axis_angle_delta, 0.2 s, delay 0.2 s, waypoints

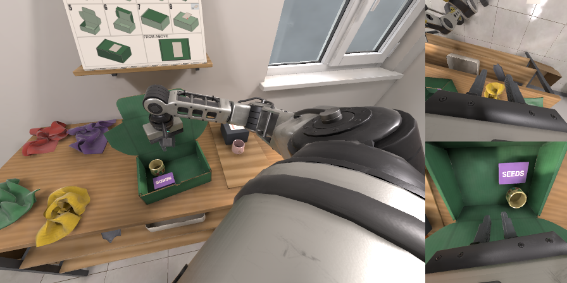R 467 -239 130, 17 -4 -98, 26 96 0, 24. L 368 273 170, 10 -20 -98, 63 77 -9, 40. Base. Head -49 45. Camera 94 -61 532, 46 -53 -71, -75 -66 0

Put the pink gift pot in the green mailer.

right position: -7.1 -10.7 1.0; rotation: -0.02 0.01 -1.00 12.0
left position: -0.1 0.0 0.0; rotation: 0.58 0.37 -0.72 0.7
base: 0.0 0.0 0.0
head: 0.2 0.0
